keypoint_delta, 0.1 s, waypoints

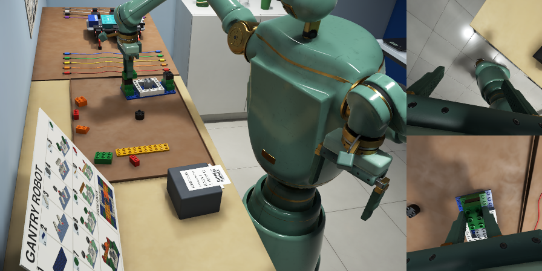R -212 651 1308, -1 100 0, -42 0 91, 31. L 313 506 565, 0 100 0, -65 0 76, 110. Base. Camera 1563, 5 57 82, 100 -9 0

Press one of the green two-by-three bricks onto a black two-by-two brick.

R500513501487499526513500470 L500500500 B500500500
